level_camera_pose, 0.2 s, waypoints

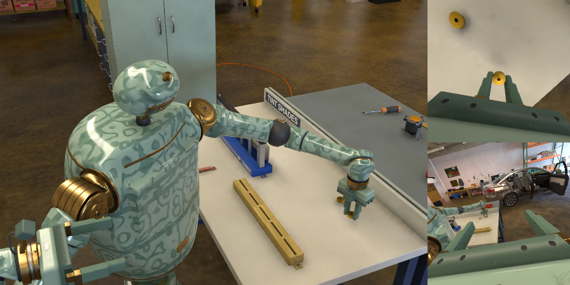R -193 547 575, 92 7 39, 39 -3 -92, 110. L 454 968 1144, 0 100 0, 63 0 -78, 26. Base. Camera 1025, -1 51 86, 100 2 0
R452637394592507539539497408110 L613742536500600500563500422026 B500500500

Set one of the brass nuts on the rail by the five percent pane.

L611734543500600500586500448000
